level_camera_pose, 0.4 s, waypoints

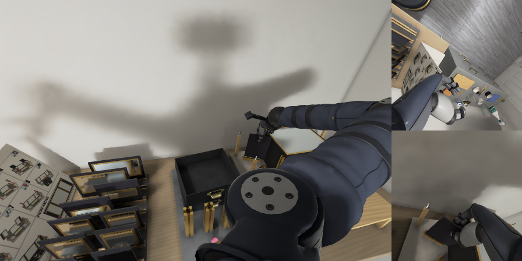R 303 522 652, -3 100 4, 25 -4 97, 1, tips 16 38 124, 24 54 126, 7 54 125, -10 43 56, -22 42 51. L -625 272 52, -99 14 8, -14 -99 1, 36, tips 15 -21 124, 24 -73 125, 7 -72 125, -10 -40 66, -21 -39 59. Base. Head -60 36. Camera 687, 0 59 81, 100 0 0
R576630413497600504525496597001t500500500i500500500m500500500r500500500l500500500 L344568263401514508486401501036t500500500i500500500m500500500r500500500l500500500 B500500500 E500500

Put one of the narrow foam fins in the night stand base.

R576633413495600507526495596000t502509497i499496498m500496498r500499500l501500500 Ll500500499
